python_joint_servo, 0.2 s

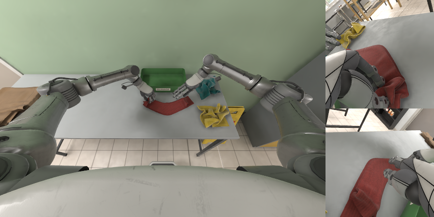R joints 52 47 -52 89 102 -77 -70, 608 -185 879, 1 -1 -100, -39 92 -1, 39, tips 30 105 101, 29 155 105, 5 165 110, -19 157 106. L joints 57 39 -66 83 107 -66 -74, 600 103 818, -1 -4 -100, 42 91 -4, 8, tips 16 -38 135, 25 -62 136, 6 -61 135, -11 -60 132. Torso joints 770. Base. Head 0 57. Camera 126 -1 1455, 54 0 -84, 0 -100 0
right.servo_j([0.904, 0.820, -0.910, 1.561, 1.788, -1.349, -1.230])
right.gripper.move(0.039)
right.move_thumb(0.030, 0.105, 0.101)
right.move_index(0.029, 0.155, 0.105)
right.move_middle(0.005, 0.165, 0.110)
right.move_ring(-0.019, 0.157, 0.106)
left.servo_j([0.987, 0.689, -1.150, 1.449, 1.860, -1.146, -1.292])
left.gripper.move(0.008)
left.move_thumb(0.016, -0.038, 0.135)
left.move_index(0.025, -0.062, 0.136)
left.move_middle(0.006, -0.061, 0.135)
left.move_ring(-0.011, -0.060, 0.132)
torso.move(0.770)
base.move(0.000, 0.000, 0.000)
head.move(0.001, 0.999)

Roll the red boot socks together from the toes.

right.servo_j([0.904, 0.820, -0.910, 1.560, 1.788, -1.349, -1.230])
right.move_thumb(0.030, 0.104, 0.102)
left.servo_j([0.986, 0.685, -1.154, 1.455, 1.853, -1.141, -1.282])
left.gripper.move(0.000)
left.move_thumb(0.017, -0.043, 0.135)
left.move_index(0.025, -0.056, 0.136)
left.move_middle(0.006, -0.056, 0.135)
left.move_ring(-0.011, -0.055, 0.132)
head.move(0.002, 0.998)
